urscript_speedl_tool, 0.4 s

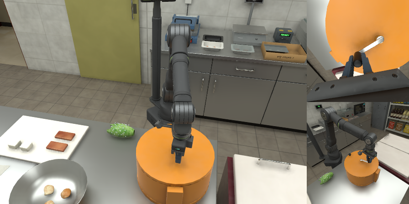R 100 725 605, 0 100 0, 26 0 96, 24. Camera 951, 0 60 80, 100 0 0

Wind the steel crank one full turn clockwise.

speedl(in_tool([0.111, -0.008, 0.000, 0.01, -0.01, 1.41]), a=5)
rq_move(254)
